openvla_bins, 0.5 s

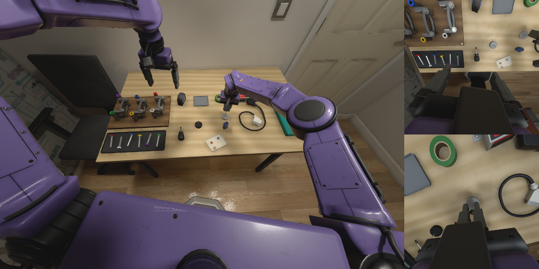R 142 -151 771, 3 37 93, 99 12 -8, 13. L -149 -200 523, 0 52 85, 99 13 -8, 94. Camera 655, 0 -52 -85

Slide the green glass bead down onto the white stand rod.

128 132 135 128 128 128 24 128 128 128 128 128 128 255
